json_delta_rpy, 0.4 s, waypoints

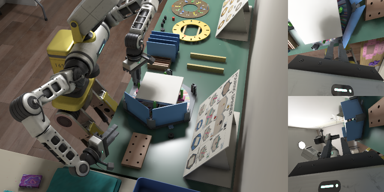R 267 -372 190, 39 92 0, 0 0 -100, 30. L 284 -59 194, 1 0 -100, -50 -87 0, 16. Base. Camera 611 -1177 1227, -18 69 -70, 98 21 -5

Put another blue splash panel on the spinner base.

{"right": {"position": {"x": 0.0, "y": 0.0, "z": 0.2}, "rotation": {"roll": 0.1, "pitch": -0.1, "yaw": 0.0}}, "left": {"position": {"x": 9.8, "y": 145.4, "z": 15.8}, "rotation": {"roll": 0.0, "pitch": 0.4, "yaw": 9.6}}, "base": {"forward": 0.1, "left": -0.1, "turn_left": 0.0}}
